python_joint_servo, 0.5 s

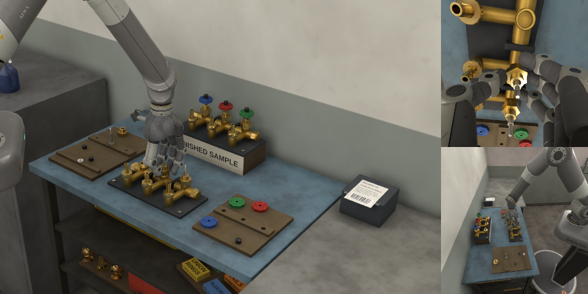R joints -36 37 -22 115 17 37 -58, 522 145 71, 0 1 -100, 72 69 1, 26, tips 0 -22 175, 30 14 176, 0 27 179, -30 11 176. Torso joints 810. Base. Camera 324 -1283 917, 22 85 -48, 97 -24 2
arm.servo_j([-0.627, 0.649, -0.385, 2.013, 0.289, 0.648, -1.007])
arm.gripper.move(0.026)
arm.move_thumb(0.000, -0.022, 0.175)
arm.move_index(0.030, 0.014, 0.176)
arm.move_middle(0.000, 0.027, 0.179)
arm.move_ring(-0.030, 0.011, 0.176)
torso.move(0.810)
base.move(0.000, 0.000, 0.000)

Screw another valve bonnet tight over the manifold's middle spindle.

arm.servo_j([-0.856, 0.734, -0.658, 2.008, 0.544, 0.762, -0.241])
arm.gripper.move(0.011)
arm.move_thumb(0.000, -0.009, 0.170)
arm.move_middle(0.000, 0.011, 0.175)
